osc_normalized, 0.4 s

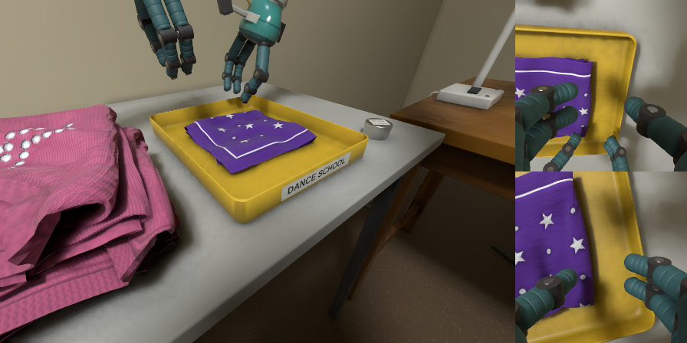R 549 -293 67, 16 34 -93, 98 -13 12, 40, tips 0 -29 145, 12 28 147, -12 28 147. L 544 -169 128, 12 -14 -98, 99 4 12, 40, tips 0 29 146, 12 -28 147, -12 -28 147. Base. Head -37 34. Camera 172 -53 174, 66 -50 -57, -60 -80 0

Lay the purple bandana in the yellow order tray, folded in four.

[-0.019, 0.044, 0.028, -0.092, 0.049, 0.010, 0.38, 0.000, 0.006, -0.001, 0.000, 0.000, 0.000, 0.000, -0.006, -0.006, -0.095, 0.271, 0.236, 0.030, 0.055, -0.112, 0.36, 0.000, 0.000, 0.000, 0.000, 0.000, 0.000, 0.000, 0.000, 0.000, 0.000, 0.000, 0.000, 0.000, 0.000]
